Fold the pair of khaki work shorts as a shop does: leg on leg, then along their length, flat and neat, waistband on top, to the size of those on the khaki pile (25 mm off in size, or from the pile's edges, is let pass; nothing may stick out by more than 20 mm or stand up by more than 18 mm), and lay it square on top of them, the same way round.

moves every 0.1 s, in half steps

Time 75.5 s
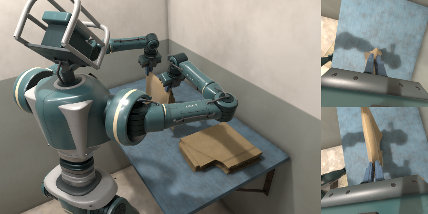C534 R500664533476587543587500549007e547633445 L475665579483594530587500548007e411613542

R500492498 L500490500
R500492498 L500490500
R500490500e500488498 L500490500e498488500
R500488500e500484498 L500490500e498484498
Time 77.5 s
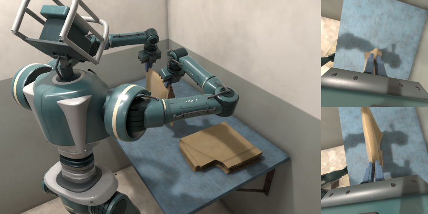C534 R500658533476587544587500549007e547627445 L475659579483594530587500548007e412608542

hold
hold
hold
hold
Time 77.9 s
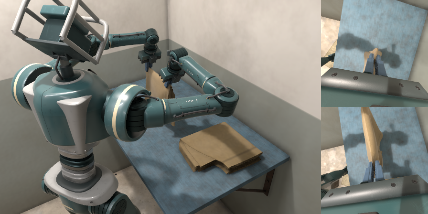C534 R500658533476587544587500549007e547627445 L475659579483594530587500548007e412608542

hold
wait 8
R500492500501502496500 L500490500501502496500
R500482500505504493500 L502482502503504491500
R498474498506506489500 L505474503506506489500
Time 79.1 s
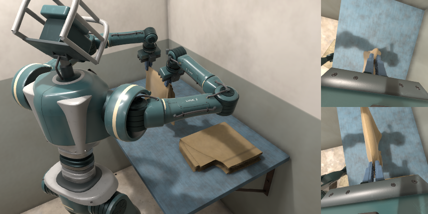C534 R499656533479586546588496547007e547627445 L475657580487594532588496547007e410607543

R498470498508508487500 L507470503508506487500
R496468499508508485500 L507466503508506485500
R496466499507508483500 L507464503507506483500
R496466499507506483500 L507466503507508483500
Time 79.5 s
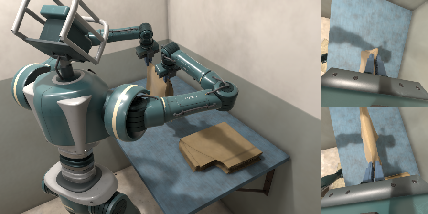C534 R499650533492586551589483542006e547623447 L477650580499593537589484542007e404603545

R498468498508506485500 L509466503508508485500
R498472498506506487500 L507472503506506487500
R498478498505506491500 L505478503505504491500
R500488498503504493500 L502486502503502493500
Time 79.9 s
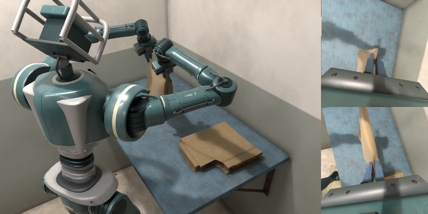C534 R498644533501584555589475537006e546619449 L478645581508591540589475538007e399601547

R500496500
hold
hold
L500500500
B500500497
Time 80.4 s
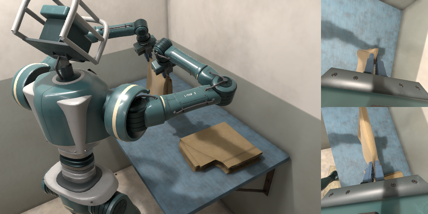C534 R498644533502584555589474537006e546619449 L478645581509591541589474538007e399601547

B500501491
B501502482
B501503472
B501504463
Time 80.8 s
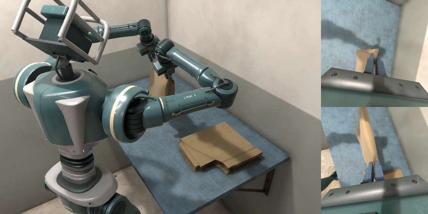C534 R502644529504584555591474533006e546619444 L484645578511591540590474534007e403601548

B501505455
B502506448
B502507441
B502508434
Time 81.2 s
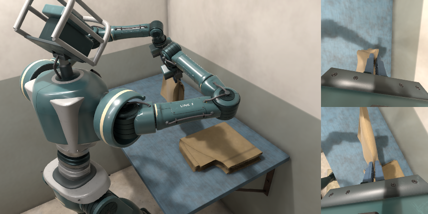C534 R513644518512584553595474519006e543619427 L502645569517591538594474521007e418601551

L500498500502502500500 B502508429
R500498498 L500498498 B502509424
B503509421
B503509417
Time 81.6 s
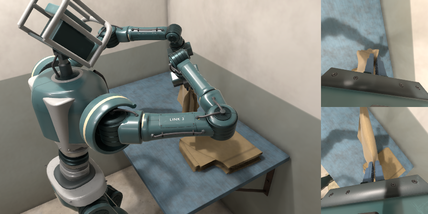C534 R525644497523584550596474499006e535619402 L525645550525591534597474499007e439601550

B503509415
B503510414
B503510414
B503510415
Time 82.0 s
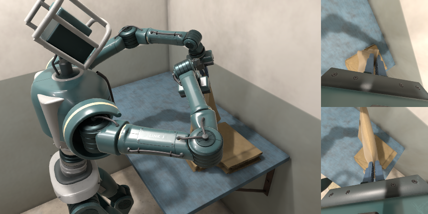C534 R533644472535584542593474475006e519619377 L546645523532591527593474475007e463601545

B503509416
B503509420
B503509424
B502508428
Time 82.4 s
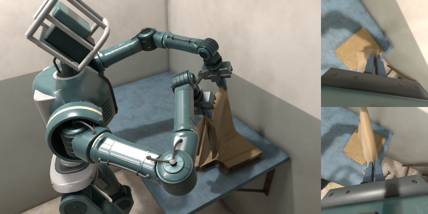C534 R535644447544584533585474454006e499619358 L560645493538591519585474454007e484601534

B502507434
B502506440
B502506447
B501505455
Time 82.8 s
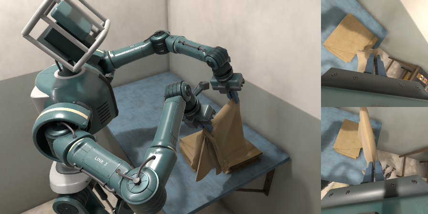C534 R532644428549584525575474440006e481619346 L565645468540591512575474440007e497601522

B501505463
B501504472
B501502480
B500501489
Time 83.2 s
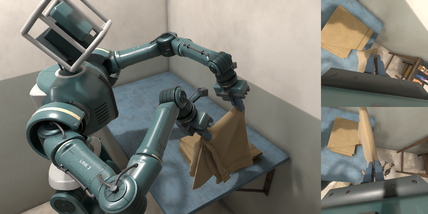C534 R530644419551584520570474433006e472619342 L566645456541591508570474433007e503601516

hold
hold
hold
hold
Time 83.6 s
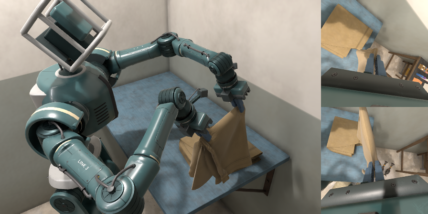C534 R529644418551584520569474433006e471619342 L566645456541591508569474433007e504601516

hold
hold
hold
hold
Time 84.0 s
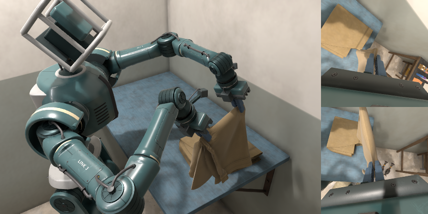C534 R529644418551584520569474433006e471619342 L566645456541591508569474433007e504601516

hold
hold
hold
hold
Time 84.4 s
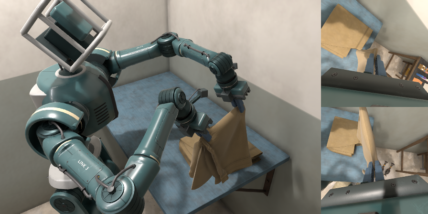C534 R529644418551584520569474433006e471619342 L566645456541591508569474433007e504601516

hold
hold
hold
hold
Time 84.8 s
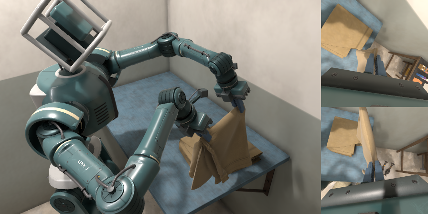C534 R529644418551584520569474433006e471619342 L566645455541591508569474433007e504601515

hold
hold
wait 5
R507502503497502496500 L510502498497502496500
R515502504493504495500 L520502497493504495500
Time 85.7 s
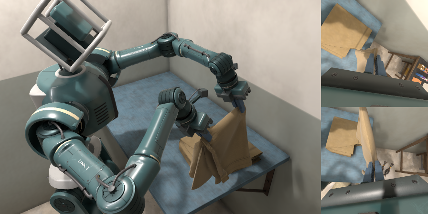C534 R530645418552583519568472433006e472619342 L567645455543590506569472433007e504601516

R523504504489506494500 L530504497491506491500
R527506506489508492500 L534506497488508490500
R530506507486510488500 L540506496486510490500
R532506507486510488500 L544504495484510488500
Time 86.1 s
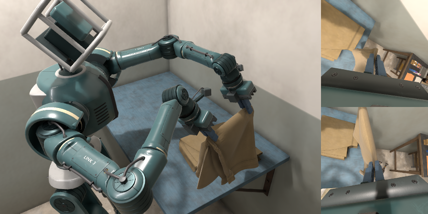C534 R536646420558581508562462432006e476618347 L575646454548588496563462432007e504604518

R534506509484510486500 L548506495484510486500
R536506511482510487500 L549508492484512486500
R538506510482512487500 L551508492482512487500
R540506510482512487500 L554506494481512485500
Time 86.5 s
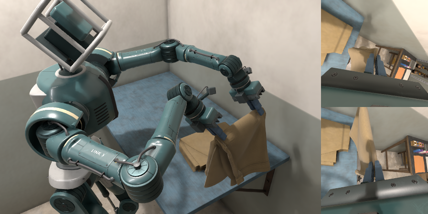C534 R544648421565576493553448433006e482617355 L585648453554582481554449433007e505609519

R540506510481512485500 L554506494481512485500
R540506510481512485500 L553504492481512485500
R538506510481510485500 L551506492481512485500
R536504509481510485500 L550506494481510485500e501524496
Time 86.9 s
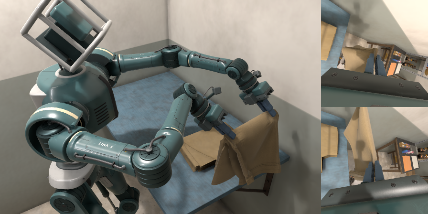C534 R552649423571567478542435437006e488617364 L596650451560573466542435436006e506616519

R534504509484510486500 L548504495482510487500
R532504509484510488500 L543502493484510486500
R530504507486508490500 L540504494486508488500
R525504506488508490500 L536504496488508490500
